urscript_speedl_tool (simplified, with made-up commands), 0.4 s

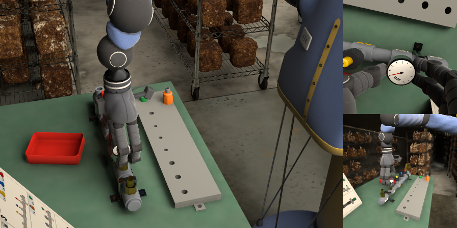R -112 772 940, 0 100 -1, 41 -1 -91, 40, tips 0 -32 176, 15 32 178, -15 31 178. Camera 862, 0 58 82, 100 -1 0

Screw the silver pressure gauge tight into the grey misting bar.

speedl(in_tool([0.004, 0.001, 0.000, -0.01, 0.01, 1.81]), a=5)
rq_move(212)
set_thumb([0.000, 0.000, 0.000])
set_index([0.000, 0.000, 0.000])
set_middle([0.000, 0.000, 0.000])
